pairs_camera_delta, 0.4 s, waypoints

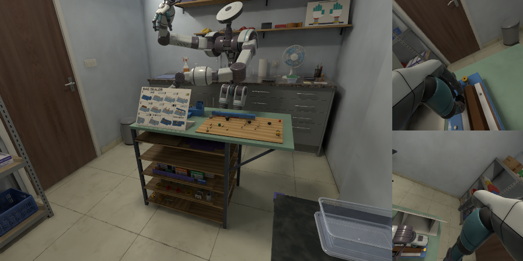R -247 -787 1526, 4 91 41, -62 34 -70, 119, tips 21 -14 152, 30 130 154, 6 130 155. L -219 -235 1698, 5 91 41, 99 2 -16, 19, tips 21 -38 154, 34 -76 155, 9 -77 154. Base. Camera 1395, -4 -91 -41

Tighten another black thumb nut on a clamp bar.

R: position x=-1 y=+0 z=+1 rotation rx=+0.0 ry=+0.0 rz=+0.1 thumb thumb_x=+0 thumb_y=+0 thumb_z=+0 | L: position x=-1 y=+0 z=+0 rotation rx=-1.9 ry=-35.0 rz=-15.3 grip=+8 thumb thumb_x=+0 thumb_y=+4 thumb_z=+0 index index_x=+0 index_y=-5 index_z=-1 middle middle_x=+0 middle_y=-4 middle_z=+0 | base forward=+0 left=+0 turn_left=+0.0
